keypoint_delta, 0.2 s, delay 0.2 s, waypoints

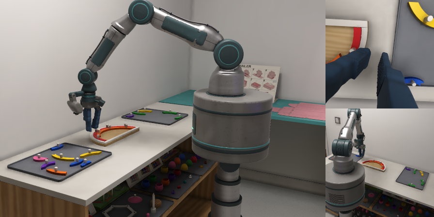R -334 483 1633, 0 100 1, -66 1 -75, 18. Base. Camera 1332, 0 23 97, 100 -2 0

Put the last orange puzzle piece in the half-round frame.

R491500439504501493493501505 B500500500
